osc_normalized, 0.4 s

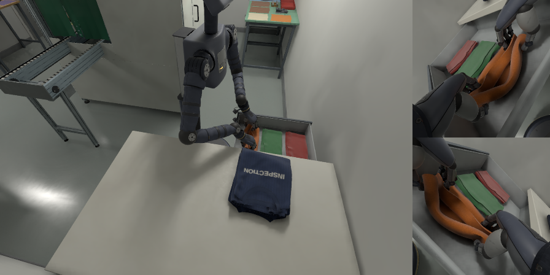R 380 -158 728, -1 1 -100, 91 41 0, 23, tips 16 32 122, 21 68 124, 4 72 124, -13 70 122, -28 72 110. L 348 17 727, -1 -2 -100, -97 25 0, 27, tips 16 -29 122, 21 -69 124, 4 -73 124, -12 -71 122, -27 -73 109. Base. Camera 463 -1023 1767, -26 60 -75, 92 39 -1

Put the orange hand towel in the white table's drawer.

[-0.070, -0.015, 0.037, -0.060, 0.228, 0.022, 0.70, -0.010, -0.055, 0.023, 0.001, 0.013, 0.012, 0.000, -0.016, 0.008, 0.000, -0.033, 0.000, 0.000, -0.033, 0.000, -0.068, -0.008, 0.036, -0.024, 0.231, 0.013, 0.85, -0.010, 0.017, 0.012, 0.002, 0.010, 0.004, 0.000, 0.030, 0.001, 0.000, 0.037, 0.000, -0.001, 0.048, 0.000, 0.000, 0.000, 0.000]
